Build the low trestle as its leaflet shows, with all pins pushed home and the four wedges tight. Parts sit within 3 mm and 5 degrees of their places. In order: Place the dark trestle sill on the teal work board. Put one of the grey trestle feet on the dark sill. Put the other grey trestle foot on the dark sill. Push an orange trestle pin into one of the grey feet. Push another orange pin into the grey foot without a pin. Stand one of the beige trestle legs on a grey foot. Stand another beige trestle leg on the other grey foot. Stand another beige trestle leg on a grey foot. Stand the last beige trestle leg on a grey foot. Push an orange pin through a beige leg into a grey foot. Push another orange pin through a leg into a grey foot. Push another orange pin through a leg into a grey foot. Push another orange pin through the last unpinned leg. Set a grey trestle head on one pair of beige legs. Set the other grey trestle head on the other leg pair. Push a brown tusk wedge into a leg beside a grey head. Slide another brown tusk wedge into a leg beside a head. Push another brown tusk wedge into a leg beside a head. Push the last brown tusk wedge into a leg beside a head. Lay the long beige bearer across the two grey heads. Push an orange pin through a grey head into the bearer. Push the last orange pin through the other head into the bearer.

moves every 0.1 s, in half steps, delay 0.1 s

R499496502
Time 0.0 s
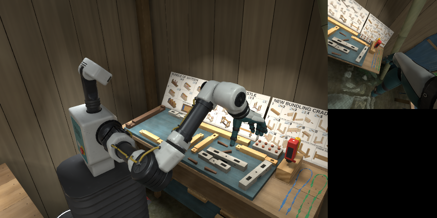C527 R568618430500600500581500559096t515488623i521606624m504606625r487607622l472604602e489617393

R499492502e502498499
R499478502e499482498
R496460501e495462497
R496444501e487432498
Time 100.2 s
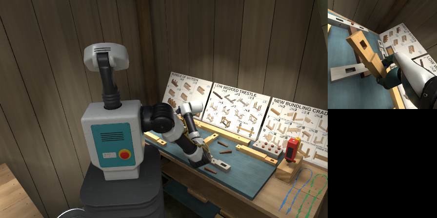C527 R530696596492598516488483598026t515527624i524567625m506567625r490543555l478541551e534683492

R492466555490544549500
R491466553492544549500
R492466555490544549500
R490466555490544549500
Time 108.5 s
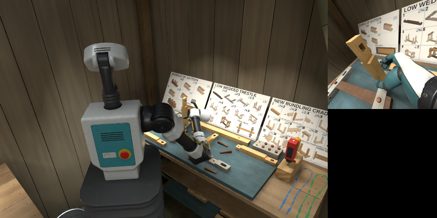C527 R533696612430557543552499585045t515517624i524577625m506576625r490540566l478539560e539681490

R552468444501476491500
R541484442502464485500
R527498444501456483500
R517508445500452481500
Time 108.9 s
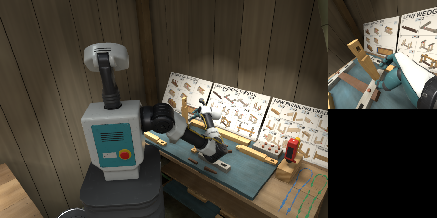C527 R541694600427562529533495594045t515517624i524577625m506576625r490540566l478539560e555669483

R514510443502448479500
R515510439501442477500
R516510437501438477500
R517510434503436476500
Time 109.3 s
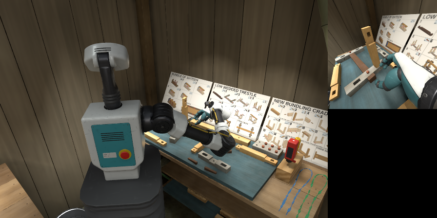C527 R545697588432573503495492600045t515517624i524577625m506576625r490540566l478539560e561661484

R517514434503436476500
R517514432503436474500
R514514431501438475500
R513518433501442475500
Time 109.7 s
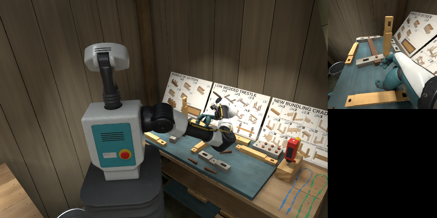C527 R549700574449583479454494588045t515517624i524577625m506576625r490540566l478539560e562659488

R512522438500448479500
R507534456500462485500
R503542474500478492500
R499532490
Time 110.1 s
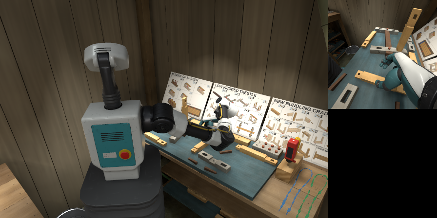C527 R552707565465588468432499573045t515517624i524577625m506576625r490540566l478539560e560661490

hold
R498500499
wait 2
R498496499
hold
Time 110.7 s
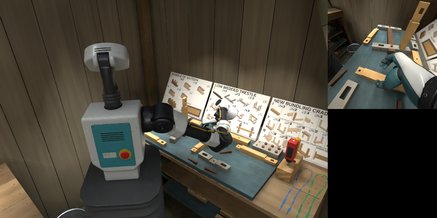C527 R552709564466588468431500572045t515517624i524577625m506576625r490540566l478539560e559662490

hold
R498522499499500498500
R499546498
R498556499
R498544501
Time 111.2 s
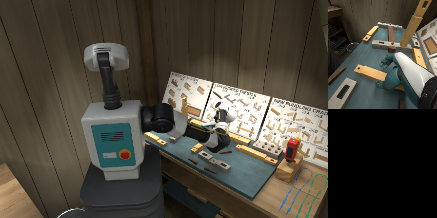C527 R552717564466588467431500572045t515517624i524577625m506576625r490540566l478539560e556665492

R498530499
R498518499
hold
R498500499
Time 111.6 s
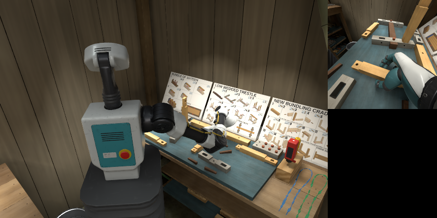C527 R552722565466588467431500572045t515517624i524577625m506576625r490540566l478539560e553667494

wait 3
Rt500505500i500495500m500495500
hold
Rt500505500i500495500m500495500
Rt500504500i500495500m500495500
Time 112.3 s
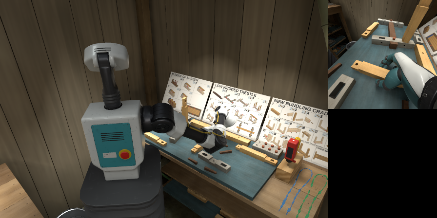C527 R552722565466588467431500572036t515521624i524572625m506572625r490540566l478539560e553667494

Rt500504500i500495500m500495500
Rt500504500i500495500m500495500
Rt500501500i500499500m500499500
Rt501514497i499493498m500494498r500501499l501500499
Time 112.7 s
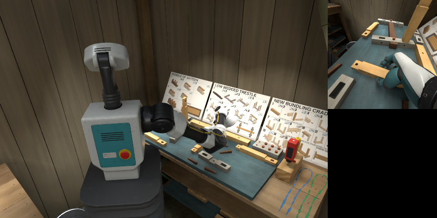C527 R552722565466588467431500572028t515524625i524567626m507568625r490540565l479539560e553667494

Rt503528491i498487496m499487495r500500497l501500497
Rt504537485i498481494m499482492
Rt504533487i498483494m499484493r500500497l501500497
Rt504535486i498481494m499482492r500500497
Rt503528490i498485495m499486494r500500497l500500498
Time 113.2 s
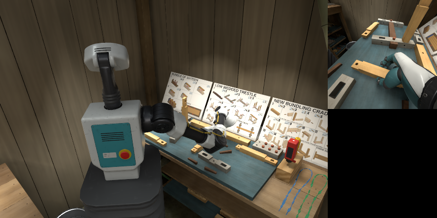C527 R552722565466588467431500572026t515526624i524567625m506567625r490540562l479539556e553667494

Rt502526491i498486496m499487495r500500497l500500498
Rl500500498
Rr500501497l500501498
R499492498
R498484499
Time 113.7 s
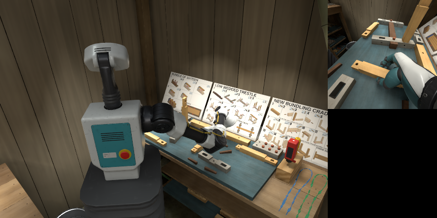C527 R552722565466588467431500572026t515526624i524567625m506567625r491541558l479540553e553667494

R498464499r499501499l500501498
R497438497
R486410494506496500500
R462388486515488502500t503530489i498484495m500485494r500502499l500501499
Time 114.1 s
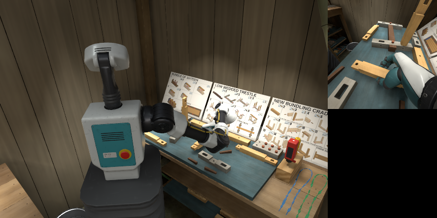C527 R551712564467589468430500572026t515526624i524567625m506567625r490541557l478541551e558663490

R437380478523480501500t504533487i498482494m500483493
R421378474528474502500t504537485i497480493m499481492
R411392475535470504500
R402410480541464504500
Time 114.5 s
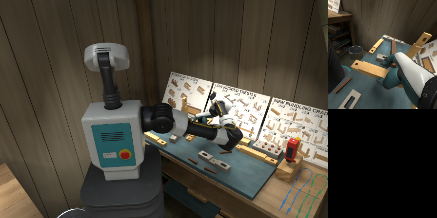C527 R538690561471593480420487558026t515526624i523566625m506566625r490543556l478542550e570648479

R403440490545462505500
R409468503547460504500
R417488515546460507500
R428496524544462506500
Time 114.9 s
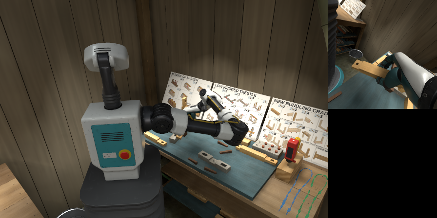C527 R520682561471596501408471528026t515526624i523566625m505566625r490543556l478542550e570648478

R441498526537468503500
R457498524528476502500
R471498515517484501500
R486496509509492501500
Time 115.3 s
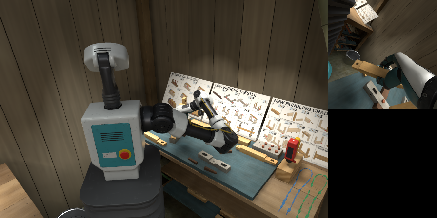C527 R511682566467593515406466505026t515526624i523566625m505566625r490543556l478542550e562660484

hold
hold
hold
hold
hold
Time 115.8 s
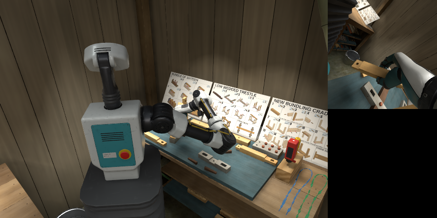C527 R511682566466593516406465504026t515526624i523566625m505566625r490543556l478542550e562661484

R498498501
hold
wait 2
B502500505
R496498499t503537484m500482492 B509499519
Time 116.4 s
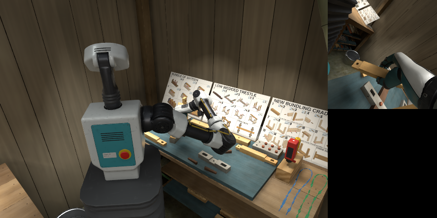C527 R511682567466593516406465503026t515526624i523566625m505566625r490543556l478542550e561661485

B517498536
R497502509499500498500 B524497550
B527497556
B525498552
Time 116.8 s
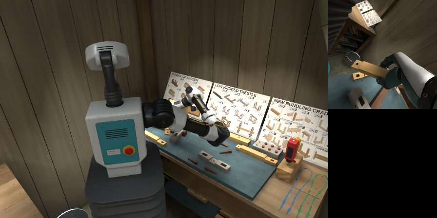C527 R496683584465593511406466491026t514526624i523566625m506566625r490543556l478542550e556662510

B519498540
B510499522
hold
R502492487
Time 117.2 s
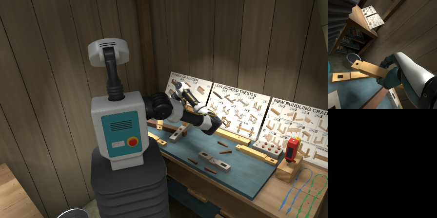C527 R486683593465593508407466483026t514526624i523566625m506566625r490543556l478542550e554660523

hold
R499498504
hold
hold
